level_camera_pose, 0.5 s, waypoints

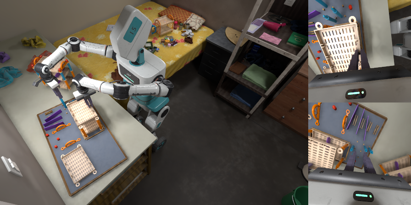R -660 1015 812, 0 100 0, -76 0 65, 27. L -424 1033 740, 0 100 0, 81 0 59, 9. Base. Camera 1218, 2 80 60, 100 -3 0
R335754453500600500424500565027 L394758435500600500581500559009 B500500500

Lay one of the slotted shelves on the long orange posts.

L394762435500600500581500559000
